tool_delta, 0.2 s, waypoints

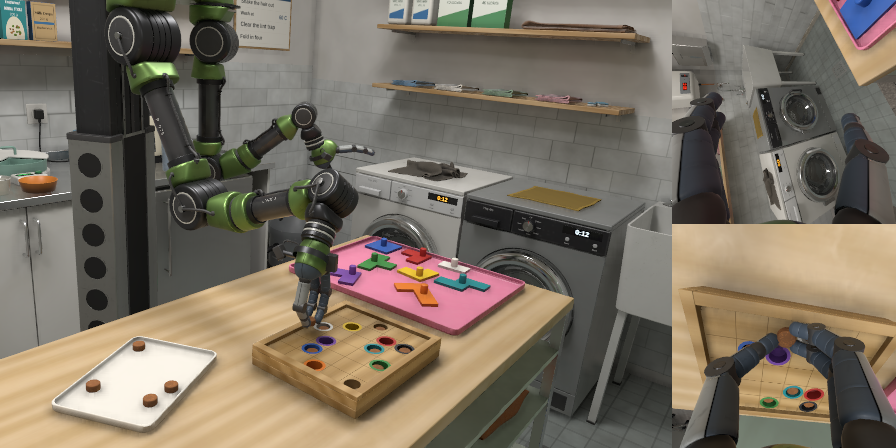R -16 482 975, 0 100 0, 40 0 92, 11, tips 0 -14 144, 12 14 146, -12 13 146. L 89 354 1720, 90 44 3, -44 90 -1, 126, tips 0 75 145, 12 -74 147, -12 -74 147. Base. Camera 548, 2 29 96, 100 -7 0

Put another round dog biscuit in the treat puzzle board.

R440559508499499502489t500508497i500493498m500492497 L501500500500501501500 B500500500
